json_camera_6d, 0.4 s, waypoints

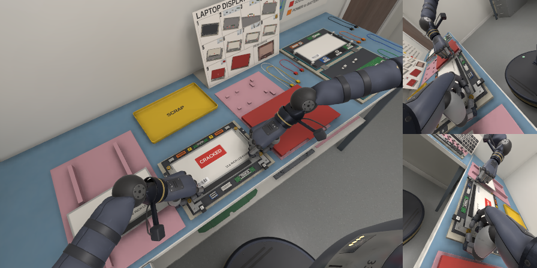R 197 67 713, 0 60 80, -92 32 -24, 5, tips 17 32 107, 18 62 108, 6 44 74, -10 41 64, -21 39 59. L -36 198 634, 10 55 83, -88 44 -18, 5, tips 18 -32 106, 18 -62 108, 6 -44 73, -10 -41 65, -21 -39 58. Base. Camera 634, -5 -58 -82
{"right": {"position": [0.197, 0.067, 0.713], "rotation": [0.396, 0.738, -0.547, -0.918, 0.319, -0.235], "gripper": 0.005, "thumb": [0.017, 0.032, 0.107], "index": [0.018, 0.062, 0.108], "middle": [0.006, 0.044, 0.074], "ring": [-0.010, 0.041, 0.064], "little": [-0.021, 0.039, 0.059]}, "left": {"position": [-0.036, 0.198, 0.634], "rotation": [0.464, 0.708, -0.533, -0.880, 0.439, -0.183], "gripper": 0.005, "thumb": [0.018, -0.032, 0.106], "index": [0.018, -0.062, 0.108], "middle": [0.006, -0.044, 0.073], "ring": [-0.010, -0.041, 0.065], "little": [-0.021, -0.039, 0.058]}, "base": [0.000, 0.000, 0.000]}

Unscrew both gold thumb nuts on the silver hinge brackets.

{"right": {"position": [0.198, 0.068, 0.713], "rotation": [-0.070, 0.816, -0.574, -0.998, -0.060, 0.038], "gripper": 0.005, "thumb": [0.017, 0.032, 0.107], "index": [0.018, 0.061, 0.108], "middle": [0.006, 0.044, 0.074], "ring": [-0.010, 0.040, 0.066], "little": [-0.021, 0.039, 0.060]}, "left": {"position": [-0.035, 0.198, 0.634], "rotation": [0.002, 0.816, -0.579, -0.994, 0.065, 0.089], "gripper": 0.006, "thumb": [0.018, -0.032, 0.106], "index": [0.018, -0.061, 0.108], "middle": [0.006, -0.044, 0.073], "ring": [-0.010, -0.040, 0.065], "little": [-0.021, -0.039, 0.060]}, "base": [0.000, 0.000, 0.000]}
